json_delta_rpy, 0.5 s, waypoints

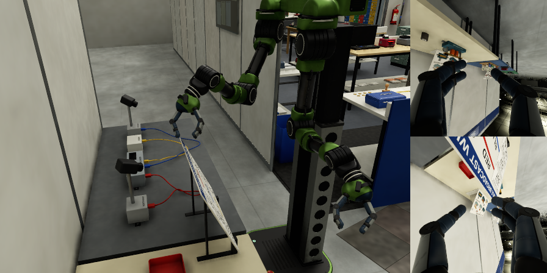R 609 318 430, 20 64 -74, -94 34 4, 46, tips 0 -32 145, 12 31 146, -12 31 146. L 169 696 229, 51 64 -58, -79 62 0, 44, tips 0 31 145, 12 -30 146, -12 -30 147. Base. Camera 742 1347 899, -17 -89 -42, -98 21 -3

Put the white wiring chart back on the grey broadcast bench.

{"right": {"position": {"x": 26.4, "y": 49.4, "z": -51.8}, "rotation": {"roll": 8.6, "pitch": 15.3, "yaw": 20.5}, "thumb": {"thumb_x": 0.0, "thumb_y": 0.2, "thumb_z": -0.1}, "index": {"index_x": 0.0, "index_y": 0.1, "index_z": -0.1}, "middle": {"middle_x": 0.0, "middle_y": 0.1, "middle_z": -0.1}}, "left": {"position": {"x": 0.1, "y": -0.1, "z": 0.0}, "rotation": {"roll": 0.1, "pitch": 0.0, "yaw": 0.0}, "thumb": {"thumb_x": 0.0, "thumb_y": 0.7, "thumb_z": -0.1}, "index": {"index_x": 0.0, "index_y": -0.1, "index_z": -0.1}, "middle": {"middle_x": 0.0, "middle_y": -0.1, "middle_z": -0.1}}, "base": {"forward": 0.0, "left": 0.1, "turn_left": 0.0}}
